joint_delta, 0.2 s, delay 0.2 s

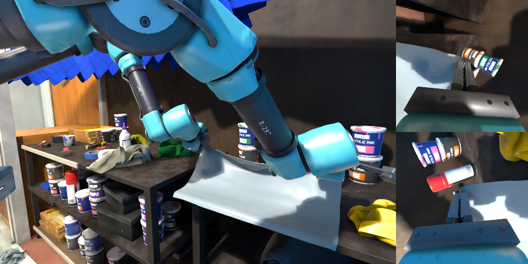R joints 4 70 66 -62 -23 -65, 951 -186 836, 80 45 -39, -34 -20 -92, 2. L joints -8 57 107 -118 60 54, 741 164 837, 62 53 -58, 49 31 81, 2. Camera 436 -517 999, 38 91 -14, 92 -39 -2

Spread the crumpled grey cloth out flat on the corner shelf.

R517514535568471415498 L503557522447576587498
